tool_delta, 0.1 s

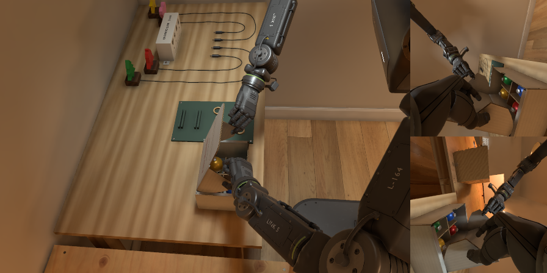R -1 818 678, -65 73 -21, 10 -20 -98, 17, tips 12 19 105, 13 60 105, 5 36 63, -9 33 55, -18 32 50. L -21 819 516, -58 73 37, -33 20 -92, 16, tips 13 -19 104, 12 -59 105, 5 -36 62, -8 -34 56, -18 -33 51. Base. Camera 983, -8 78 62, 100 10 0

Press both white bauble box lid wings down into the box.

R501503501500500500499t500500500i500500500m500500500r500500499l501500499 L500497501500500500499t500500500i500500500m501500500r500500500l500500500 B500500500
